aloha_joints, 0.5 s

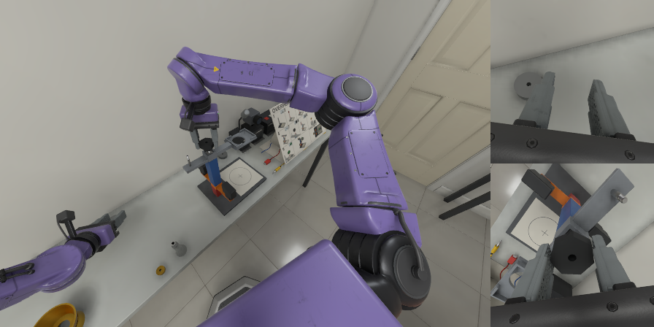R joints 119 31 78 87 76 115 -141, 520 -116 311, 1 0 -100, 39 92 1, 46. L joints 139 47 9 129 -17 39 120, 534 246 119, 79 -22 -57, -26 -96 0, 41. Torso joints 736. Base. Camera 119 -37 659, 58 -31 -75, -48 -88 0
[2.423, 0.815, 0.149, 2.243, -0.295, 0.672, 2.095, 0.43, 2.075, 0.546, 1.355, 1.526, 1.324, 2.011, -2.463, 0.49, 0.736, 0.000, 0.000, 0.000]

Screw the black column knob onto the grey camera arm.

[2.422, 0.816, 0.149, 2.242, -0.296, 0.671, 2.095, 0.43, 2.060, 0.546, 1.359, 1.532, 1.319, 2.001, -2.451, 0.38, 0.736, 0.000, 0.000, 0.000]
